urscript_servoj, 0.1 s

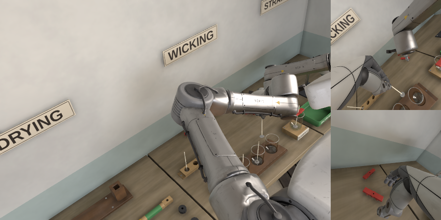R joints 50 72 -71 89 -141 56 -74, 649 -473 47, 18 11 -98, 62 -78 3, 69, tips 12 8 134, 25 93 135, 7 94 135, -11 94 131. L joints 101 2 -91 101 55 -83 115, 479 -279 226, 0 0 -100, -98 21 0, 0, tips 17 -43 134, 17 -59 136, 7 -47 77, -11 -43 68. Torso joints 778. Base. Camera -53 475 1040, 66 -40 -64, -61 -78 -14
servoj([0.8789, 1.2544, -1.2381, 1.5455, -2.4692, 0.9753, -1.2977]) # right
rq_move(84) # right
set_thumb([0.012, 0.008, 0.134]) # right
set_index([0.025, 0.093, 0.135]) # right
set_middle([0.007, 0.094, 0.135]) # right
set_ring([-0.011, 0.094, 0.131]) # right
servoj([1.7557, 0.0329, -1.5874, 1.7644, 0.9687, -1.4401, 2.0074]) # left
rq_move(255) # left
set_thumb([0.017, -0.043, 0.134]) # left
set_index([0.017, -0.059, 0.136]) # left
set_middle([0.007, -0.047, 0.077]) # left
set_ring([-0.011, -0.043, 0.068]) # left
set_torso([0.778])
set_base([0.000, 0.000, 0.0000])

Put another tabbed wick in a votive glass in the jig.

servoj([0.8787, 1.2531, -1.2378, 1.5497, -2.4761, 0.9828, -1.2909]) # right
set_middle([0.007, 0.093, 0.135]) # right
set_ring([-0.011, 0.095, 0.131]) # right
servoj([1.8081, -0.0315, -1.5976, 1.7366, 0.9986, -1.4014, 2.0283]) # left
rq_move(254) # left
set_thumb([0.017, -0.045, 0.133]) # left
set_index([0.018, -0.056, 0.135]) # left
set_ring([-0.011, -0.043, 0.069]) # left
set_base([0.000, 0.000, 0.0003])
